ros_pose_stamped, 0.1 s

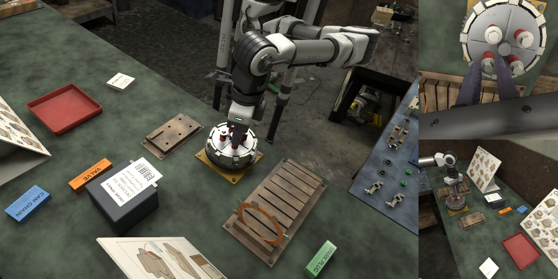R 725 81 120, 0 0 -100, -100 -7 0, 21. Base. Camera 1192 152 610, -64 -20 -74, -36 93 7
pose: {position: {x: 0.7255, y: 0.0814, z: 0.1196}, orientation: {x: 0.731, y: -0.682, z: 0.001, w: 0.001}}
gripper: {position: 0.0208}
base: {forward: 0.0000, left: 0.0000, turn_left: 0.000}

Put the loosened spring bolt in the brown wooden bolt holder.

pose: {position: {x: 0.7254, y: 0.0806, z: 0.1202}, orientation: {x: 0.528, y: -0.850, z: 0.000, w: -0.001}}
base: {forward: -0.0002, left: 0.0001, turn_left: 0.000}
